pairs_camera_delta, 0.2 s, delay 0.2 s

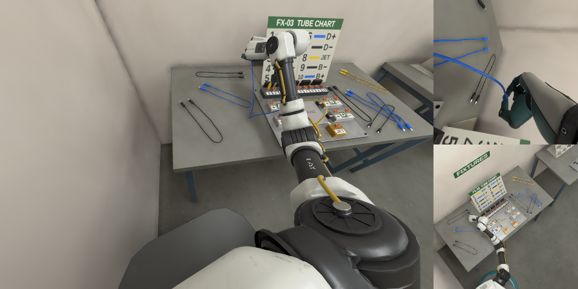R 161 -385 653, 11 -30 95, -98 -21 5, 2, tips 18 34 106, 18 58 108, 7 46 63, -10 42 56, -22 42 51. Base. Head -27 48. Camera 487, 7 -54 -84

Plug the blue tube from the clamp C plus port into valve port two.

position x=+60 y=+0 z=-16 rotation rx=-2.0 ry=+15.7 rz=+23.5 grip=-2 thumb thumb_x=+0 thumb_y=+10 thumb_z=-6 index index_x=+2 index_y=-11 index_z=-7 middle middle_x=+0 middle_y=+0 middle_z=+0 ring ring_x=+0 ring_y=+1 ring_z=-1 little little_x=+1 little_y=+0 little_z=+0 | base forward=+0 left=+0 turn_left=+0.0
